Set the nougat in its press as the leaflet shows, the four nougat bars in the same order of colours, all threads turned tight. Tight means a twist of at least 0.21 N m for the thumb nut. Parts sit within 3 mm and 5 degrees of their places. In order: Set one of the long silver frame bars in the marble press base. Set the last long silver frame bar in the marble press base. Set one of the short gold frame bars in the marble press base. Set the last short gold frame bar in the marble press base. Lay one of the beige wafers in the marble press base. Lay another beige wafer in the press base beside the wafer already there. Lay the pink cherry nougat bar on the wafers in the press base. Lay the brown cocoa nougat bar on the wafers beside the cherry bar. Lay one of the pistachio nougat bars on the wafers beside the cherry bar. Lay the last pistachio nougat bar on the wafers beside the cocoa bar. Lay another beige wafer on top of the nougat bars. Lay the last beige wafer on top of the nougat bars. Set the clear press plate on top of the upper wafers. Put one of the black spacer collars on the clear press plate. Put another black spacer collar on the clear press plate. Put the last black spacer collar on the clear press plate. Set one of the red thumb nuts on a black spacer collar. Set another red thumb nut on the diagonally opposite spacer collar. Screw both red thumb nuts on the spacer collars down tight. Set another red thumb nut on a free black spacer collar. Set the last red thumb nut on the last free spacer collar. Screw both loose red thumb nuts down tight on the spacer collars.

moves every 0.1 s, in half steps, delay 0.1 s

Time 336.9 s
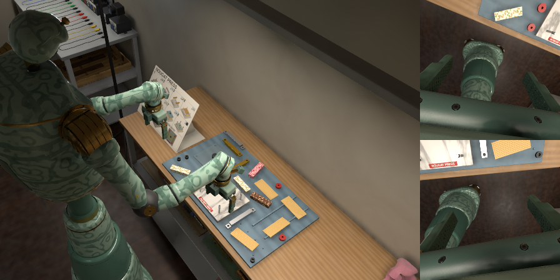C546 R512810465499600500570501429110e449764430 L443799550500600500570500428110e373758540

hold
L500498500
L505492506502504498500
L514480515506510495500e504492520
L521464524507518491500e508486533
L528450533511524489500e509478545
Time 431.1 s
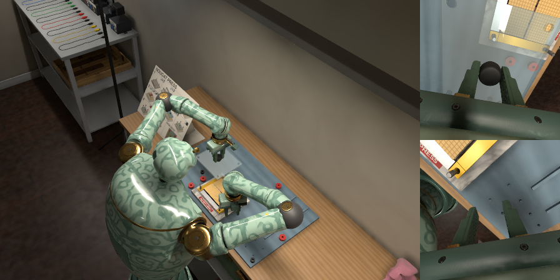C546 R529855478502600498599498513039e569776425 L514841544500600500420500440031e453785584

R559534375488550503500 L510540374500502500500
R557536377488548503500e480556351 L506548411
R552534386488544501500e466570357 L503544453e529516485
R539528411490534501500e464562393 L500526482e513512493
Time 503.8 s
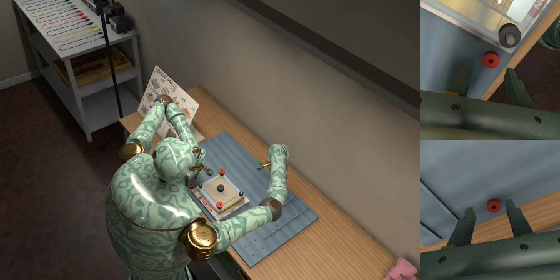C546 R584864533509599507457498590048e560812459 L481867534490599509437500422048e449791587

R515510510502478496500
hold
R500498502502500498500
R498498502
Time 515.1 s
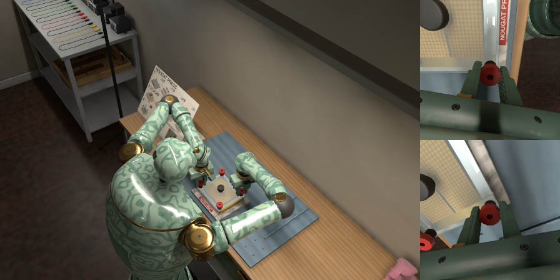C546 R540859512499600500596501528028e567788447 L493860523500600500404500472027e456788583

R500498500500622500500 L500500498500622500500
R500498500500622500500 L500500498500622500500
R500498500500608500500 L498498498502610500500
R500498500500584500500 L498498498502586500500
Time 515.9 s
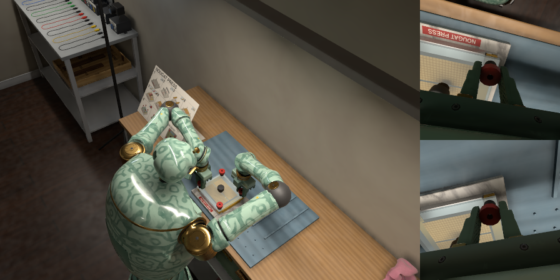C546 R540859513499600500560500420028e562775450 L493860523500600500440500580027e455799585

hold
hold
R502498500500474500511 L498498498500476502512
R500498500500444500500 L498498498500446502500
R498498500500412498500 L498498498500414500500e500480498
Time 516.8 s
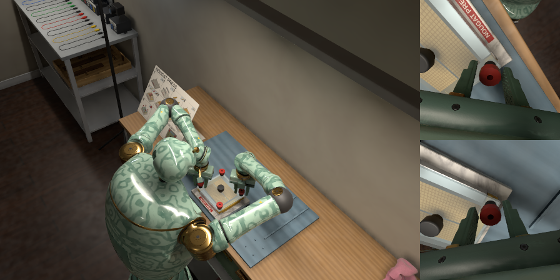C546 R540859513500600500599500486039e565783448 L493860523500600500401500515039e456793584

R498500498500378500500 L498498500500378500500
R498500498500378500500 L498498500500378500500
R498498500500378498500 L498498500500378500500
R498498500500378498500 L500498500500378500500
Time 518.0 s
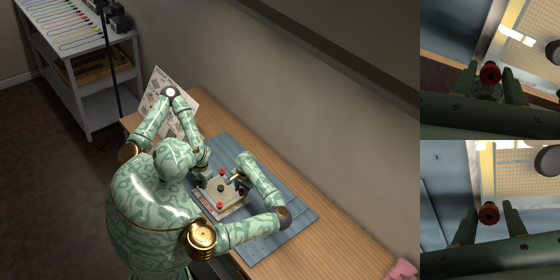C546 R540859513500600500423500563039e567808446 L493860523500600500577500436039e458770577

R498500498500538500500 L498500498500538500500
R496500500500582500500 L500500498500582500500
R496500500500608500500 L498500498500610500500
R496500500502622502500 L500500500500622500500
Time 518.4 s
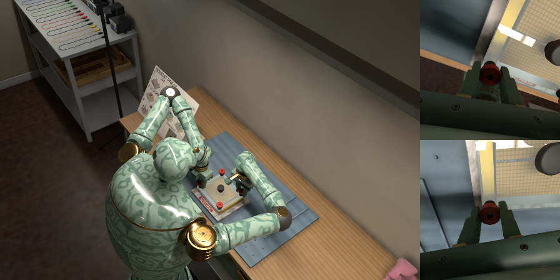C546 R540859513500600500428500569028e568807446 L493860523500600500572500431028e458772577

R496500500502626502500 L500498500500624500500
R496500500500624500500 L500498500500624500500
R498498500500624500500 L500498500500624500500e496540515
R498498500500624502500 L498498500500622500500
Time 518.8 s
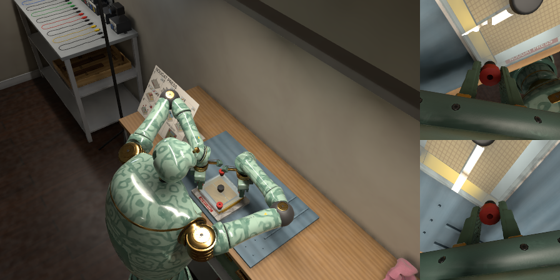C546 R540859512500600500517500599028e568798446 L493860523500600500482500402028e457779581

R498498500500624502500 L498498500500622500500
R498498500500622500500 L498498500500622500500
R498498500500624500500 L498498500500622500500
R498498500502624500500 L498498500500624500500
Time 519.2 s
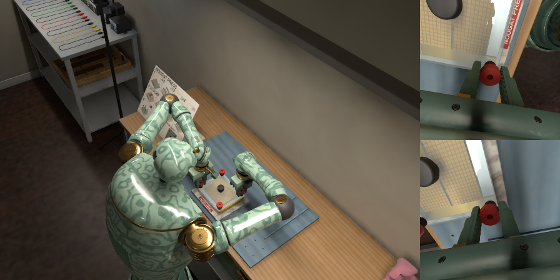C546 R540859513499600500581500558027e567790447 L493860523500600500418499442028e456787583

R498498500502622500500 L498498500500622500500
R498498500500620500500 L498498500500622500500
R498498500500618500500 L498498500500618500500e496540504
R498498500502598500500 L500498500500596500500
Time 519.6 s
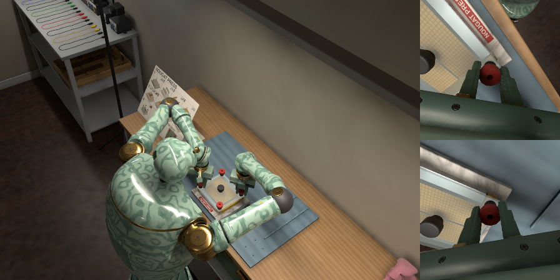C546 R540859513499600500593500462027e564781448 L493860523499600500408500538028e455794584

R498498500500568500512 L500498500500566498510
R498498500500514500500 L500498500500514498500
R500498498500462500500 L498500500500464500500
R500500498500418500500 L498500498500420500500
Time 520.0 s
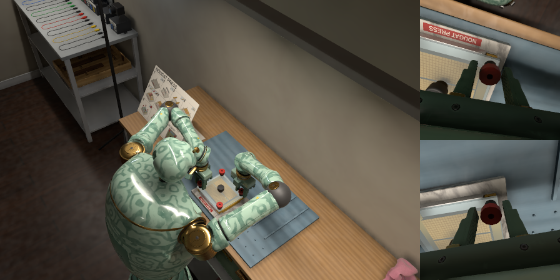C546 R539859513499600500565500424039e562776450 L493860523500600500434500575038e455799585

R500500498500390500500 L500498498500392500500
R500500500500380500500 L500498500500378500500
R500498500502378500500 L500498500500378500500
R500498500500378498500 L500500498500378500500
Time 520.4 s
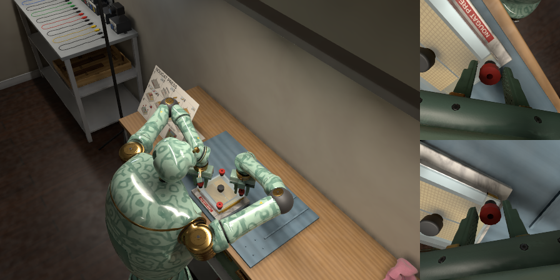C546 R540859513499600500599501486039e565784448 L493860523500600500401500515038e455792584

R500500498500378498500 L498500498498378500500
R498500500500378500500 L498498500498378500500
R498500500500378500500 L498498500498378500500
R500500500500378500500 L500498498500378500500e505468489
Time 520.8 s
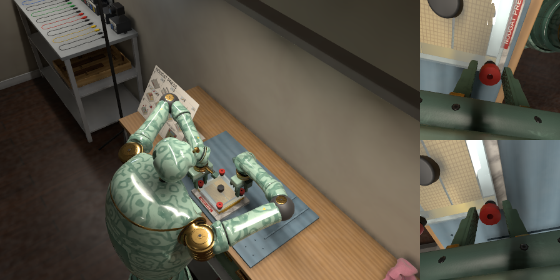C546 R540859513499600500573501568039e567793446 L493860523500600500426500433038e456784583

R500500498500378498500 L500500498500378502500
R500500498500378498500 L500500500500378500500
R498498500500378500500 L500498500500378500500
R498498500500378500500 L498498498500378500500
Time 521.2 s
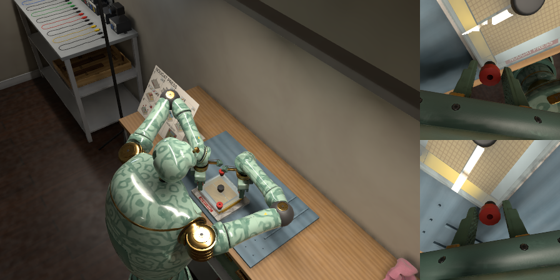C546 R540859513500600500505500600039e568801446 L493860523500600500495500400038e457777580

R498500500500382500500 L500498498498382500500
R498500498500402500500 L500498498498402500500
R498500500500434500479 L498498500500432500479e501486492
R500498500500486500500 L498500500500486500500
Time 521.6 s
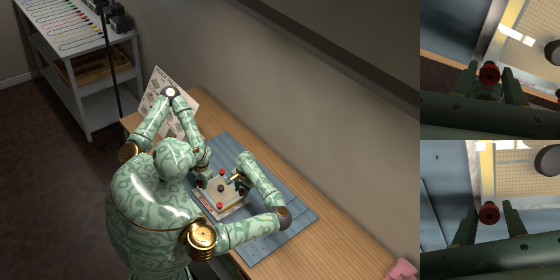C546 R540859513499600500423500563039e567808446 L493860523500600500577500436038e458770576

R498500500500538500500 L500500498500538500500
R498500500502582500500e502480500 L500500498500582500500
R498500500502610500500 L500500498500610500500
R498500500500622500500 L498500498500622500500
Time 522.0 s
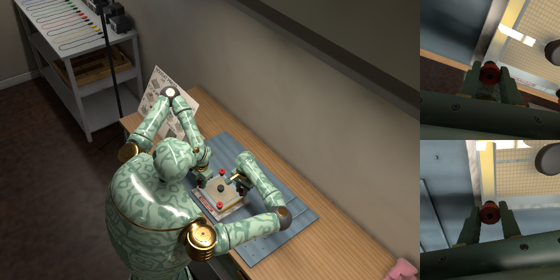C546 R540859513500600500435500576029e568806446 L493859523500600500565500424028e458772578

R498500500500624502500 L498500498500624500500
R498500500500624502500 L498500500500624500500
R498500500500622500500 L498500500500624500500
R498500500500622500500 L498500500500624500500
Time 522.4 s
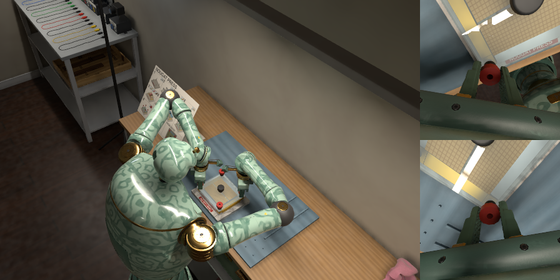C546 R540859512499600500518500598029e568798446 L493860523500600500483500401028e457779581

R498500500502622500500 L498500500500622500500
R498500500502622500500 L498500500500622500500
R498500500500622500500 L498500500500622500500e495542511
R498500500500622500500 L498500500500624500500
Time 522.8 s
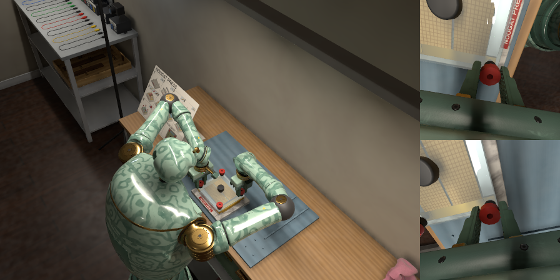C546 R540859512499600500587500548029e567790447 L493860523500600500412500452028e456786583

R498500500500622500500 L498500500500622500500
R498498500500622500500 L498500500500622500500
R498498500500618500500 L498500500500618500500
R500498500500596500500 L498500500500598500500
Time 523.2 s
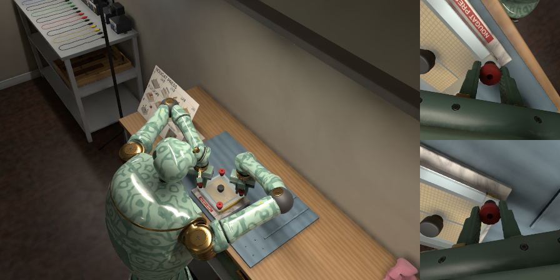C546 R540859512500600500593500462029e564781448 L493860523500600500408500538028e455794584

R500498500500572500500 L500498500500572500500
R500498500500540500500 L500498500500538500500
L498498500500514500500
hold
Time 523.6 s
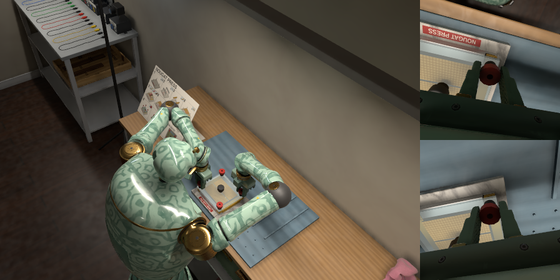C546 R540859513499600500560500420029e562776450 L493860523500600500440500580028e455799585

hold
R500498500500474500511 L498498500500474500510
R500498500500446500500 L498498500500446500500
R498500500500416500500 L498498500500414500500
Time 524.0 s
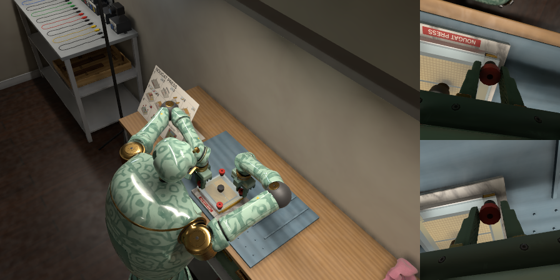C546 R540859513499600500565500424040e562776449 L493860523500600500436500577030e455798585

R498500500500392500500 L500500500500392500500e502474498
R498500498500380500500 L500500498500380500500
R498500498500378500500 L500500498500378500500
R498500500500378498500 L500498498500376500500
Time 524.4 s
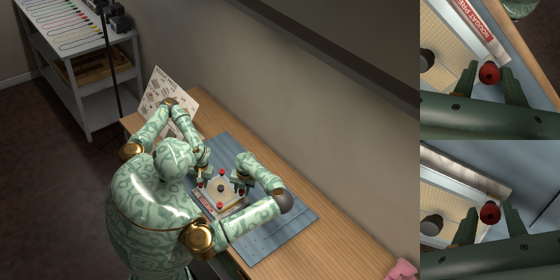C546 R540859513499600500599501485040e565784448 L493860523500600500401500516038e456793584

R500500500500378498500 L498498500500376500500
R500500500500378500500 L498498500498378500500
R498500500500378500500 L500500498498378500500
R498500498500378500500 L500500498500378500500e505470489
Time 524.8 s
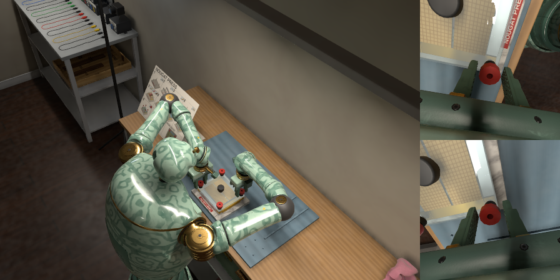C546 R540859513500600500581500559040e567793447 L493860523500600500419500441038e456784583

R500498498500376498500 L500498500500378500500
R500498500500378498500 L500498500500378500500
R498500500500380500500 L498500498498378500500
R498500500500378500500 L500498498500378500500
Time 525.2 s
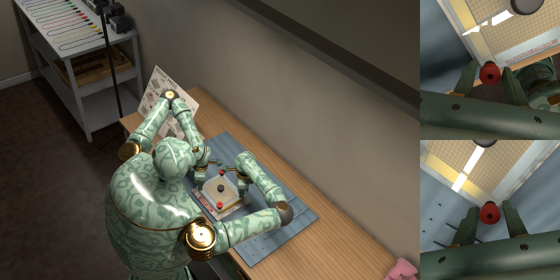C546 R540859513500600500493500600040e567800446 L493860523500600500506500400038e457777580

R500500498500382500500e500544500 L500498498500384500500
R498500498500402500500 L500498500500404500500
R500500500500434500479 L498500500498434500479
R498498502500486500500 L500498500500486500500
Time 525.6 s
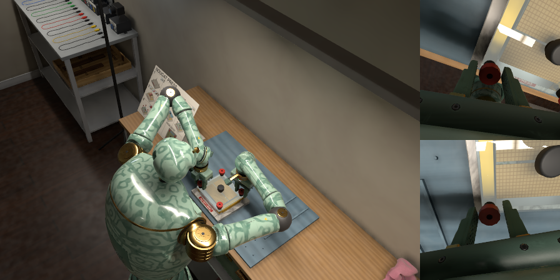C546 R540859512499600500422500563040e567809446 L493860523500600500577500436038e458771577

R498498500500538500500 L498500498500538500500
R496498500502582500500 L498500498500582500500
R496498500502610500500 L498500498500610500500
R496498500500622500500 L498500498500622500500
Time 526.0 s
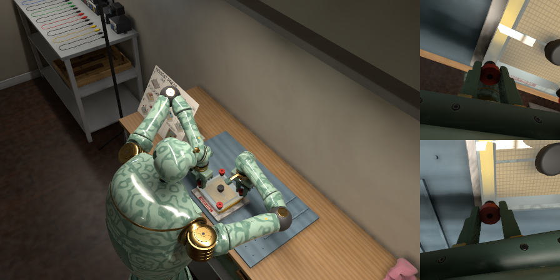C546 R540859513499600500428500569029e568807446 L493860523500600500572500430027e458772577

R496498500500624502500 L498500498500624500500
R496498500500624502500 L498500498500624500500
R496498500500624500500 L498498498500624500500e496540515
R496498500500624500500e498464500 L498498498500624500500
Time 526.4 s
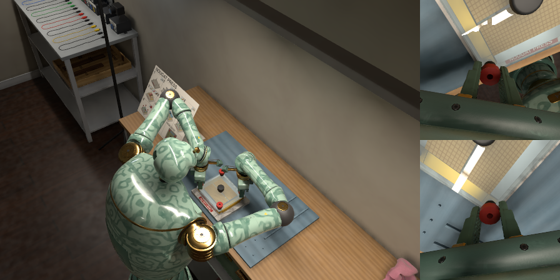C546 R540859512500600500516500599029e568798446 L493860523500600500482500402027e457779581

R496498500502624500500 L498498498500624500500
R496498500502624500500 L498498500500622500500
R496498500502624500500 L498498500500624500500
R496498500500624500500 L498498500500622500500
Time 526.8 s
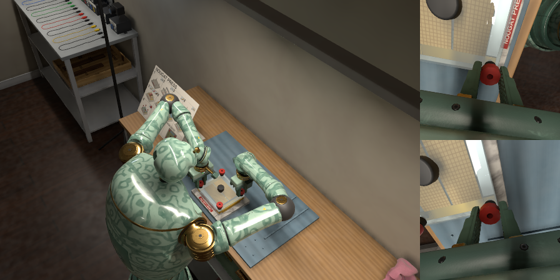C546 R540859512500600500587500549029e567791447 L493860523500600500412499452027e456787583

R498498500500624500500 L498498500500622498500
R498498500500622500500 L498498500500622498500
R498498500500618500500 L498498500500618498500
R498498500500598500500 L498498500500598498500
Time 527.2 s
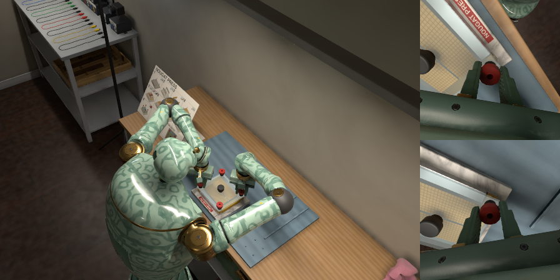C546 R540859512500600500593500463029e564782448 L493860523499600500408500538027e455794584

R498498500502568500511 L498498500500568498512
R498498500502514500500 L498498500500514498500e498510500
R498498500500462500500 L500498498500462500500
R500498500500418500500 L500500498500418500500
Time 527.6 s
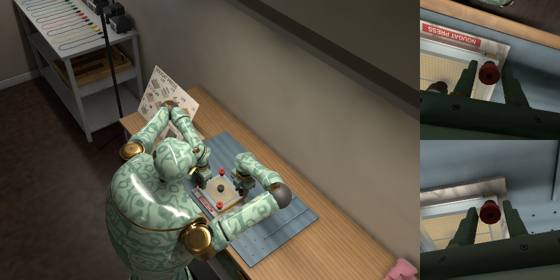C546 R539859513500600500566501425040e563777449 L492860523500600500435500576039e455798585

R502498500500392500500 L502500500500392500500
R500500498500380500500 L500500498500380500500
R498500500500378498500 L498498498500378500500
R500500500500378498500 L498498500500378500500
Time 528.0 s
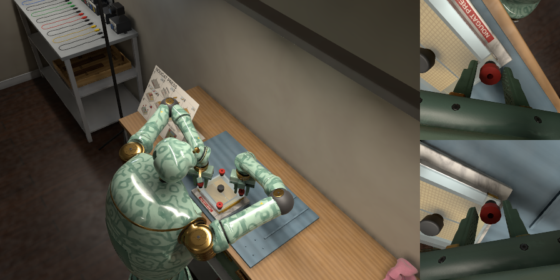C546 R539859513499600500599501486040e565785447 L493860523500600500401500515039e456792584

R500500500500378498500 L500498500500378500500e501470494
R500500498500378500500 L500500500498378500500
R498500498500378500500 L498500498498378500500
R498500500500378498500 L498500498500378500500
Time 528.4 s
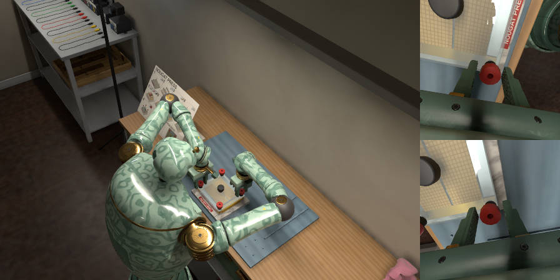C546 R540859513499600500573500568040e567793446 L493860523500600500426500433039e456785583

R500498500500378498500 L500498498500378500500
R500498500500378500500 L500498500500378500500
R500500500500378500500 L500498500500378500500
R498500500500378500500 L500498498500378500500
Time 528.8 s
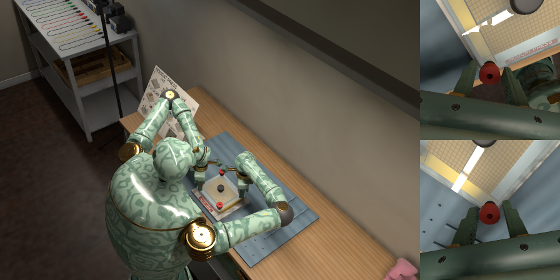C546 R540859513499600500493500600040e568801446 L493860523500600500506500400039e457777580

R498500498500382498500 L500498498498382500500
R498498498500404498500 L498500498498402500500e501480490
R498498500500434500479 L498500500500432500479
R500500500500486500500 L498498500500486500500
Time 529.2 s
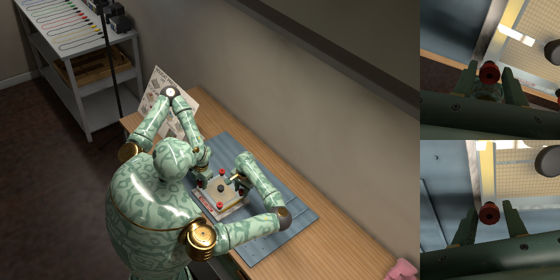C546 R539859512500600500423500563040e567808446 L493860523500600500577500436039e458770577

R500500500500538500500 L500498500500540500500
R496500500500582500500 L500498500500582500500
R496500500502610500500e502472500 L500498500500608500500
R496500500502622500500 L500498500500622500500
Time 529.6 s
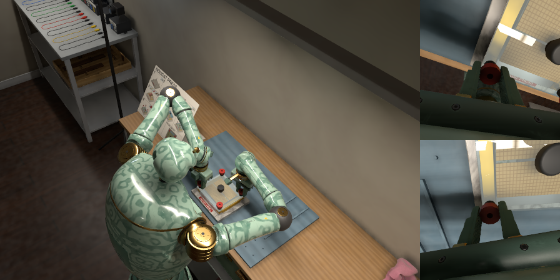C546 R540859513500600500435500576027e568806446 L493860523500600500565500424028e458772578

R496500500500624500500 L500498500500624500500
R496500500500624502500 L500498500500624500500
R496500500502624502500 L500498498500622498500
R496500500502626500500 L500498498500624498500
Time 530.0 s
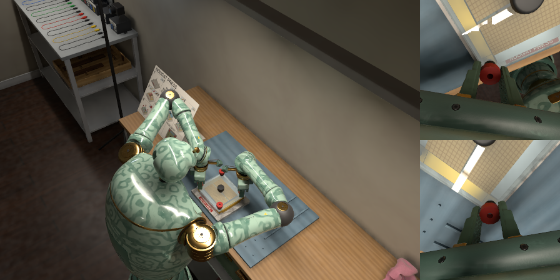C546 R540859512500600500516500599027e568799446 L493860523499600500483500402028e457779581

R496500500502624500500 L500498498500622500500
R496498500502624500500 L500498498500624500500e497540510
R498498500502624500500 L500498498500624500500
R498498500502624500500 L500496498500622498500
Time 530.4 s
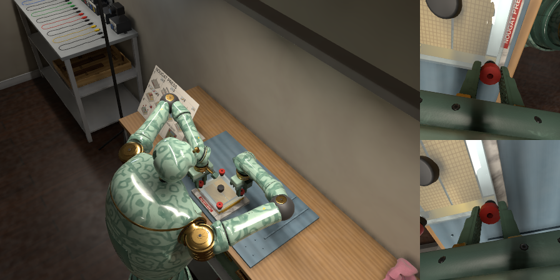C546 R540859512500600499587501549027e567790447 L493860523499600500412499452028e456787583

R498498500502624500500 L500496498500622498500
R498498500502624500500 L500496498500624500500
R498498500502620500500 L498496498500620500500
R498498500502598500500 L498496498500598500500
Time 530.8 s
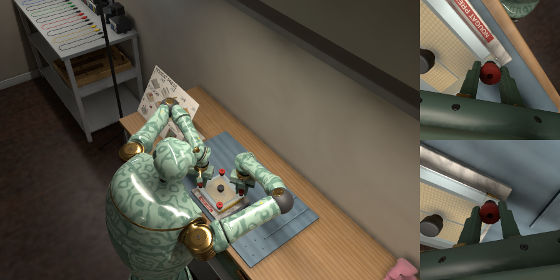C546 R540859512499600500593501463027e564782448 L493860523499600500408500538028e456794584

R498498500502570500500 L498496498500570500500
R498498500502538500500 L498496498500538500500
L498496498500514500500
hold
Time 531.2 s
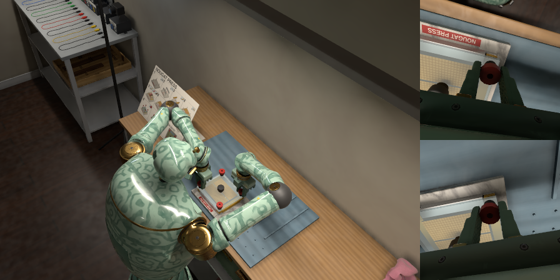C546 R540859513499600500562500421027e562777449 L493860523500600500439500579028e455798585

hold
R498498500502476498512 L498496498500474500511e498500502
R498498500500446498500 L498496498500446500500
R498498500500414500500 L498498500500416500500
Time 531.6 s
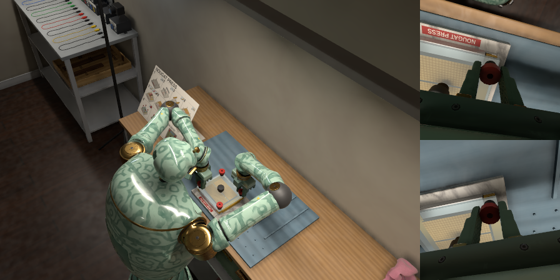C546 R540859513499600500564500423038e562777449 L493860523500600500436500577039e455799585

R500500500500392500500 L500500500500392500500
R502500500500382500500 L500500500500380500500
R500500498500378500500 L500498498500378500500
R500500498500378500500 L498498498500378500500
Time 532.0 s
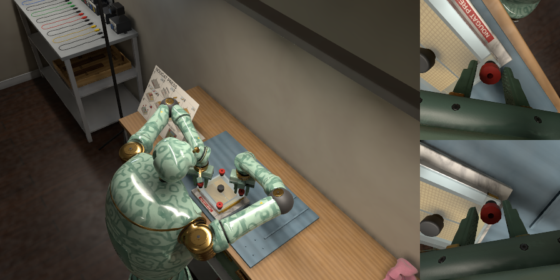C546 R539859513499600500599501485039e565784448 L493860523500600500401500515039e456792584

R500500500500378498500 L500498500500378500500
R498498500500378498500 L500500500500378500500
R498498500500376500500 L498500500498378500500
R500500498500378500500 L498498498498378500500e501474492
